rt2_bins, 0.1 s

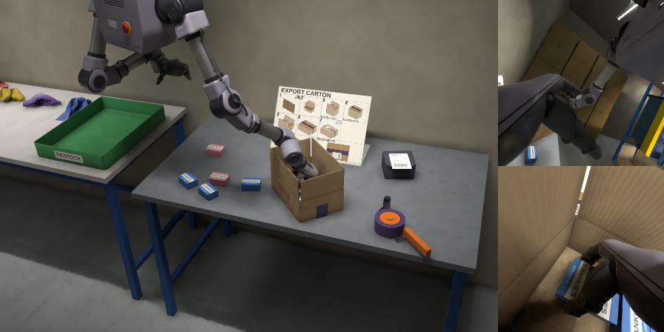R 309 -491 813, -5 29 -96, 91 -38 -17, 76, tips 15 1 124, 25 92 125, 5 92 125, -12 43 56, -28 40 51. L 112 15 1224, -75 -64 -18, -53 74 -42, 96, tips 15 12 123, 26 -104 125, 5 -107 125, -16 -107 121, -40 -102 103. Base. Camera -1082 -1625 2043, 59 61 -54, 69 -72 -7

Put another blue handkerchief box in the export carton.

0 127 128 137 128 128 128 36 128 126 128 128 131 128 128 131 128 128 128 128 128 128 128 128 128 128 128 128 128 0 128 128 128 128 128 128 128 128 128 128 128 128 128 128 128 128 128 128
